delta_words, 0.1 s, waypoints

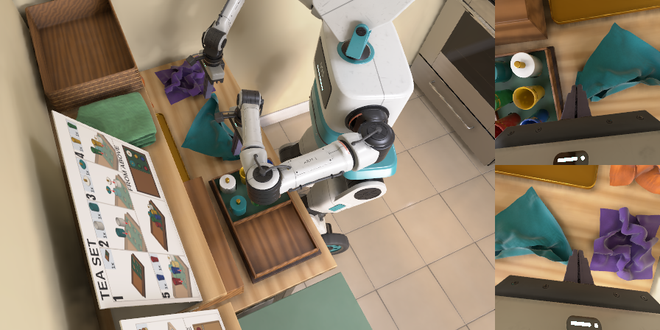R -124 1174 972, -16 98 -7, -40 0 91, 2. L -12 1171 721, -15 99 -7, -41 0 91, 2. Base. Camera 1230, 2 87 49, 100 -3 0

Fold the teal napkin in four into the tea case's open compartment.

R right 4 down 4 away 7 tipaway 0 open 2 L right 8 down 10 away 3 tipaway 1 tipright 1 open 1 B500500500
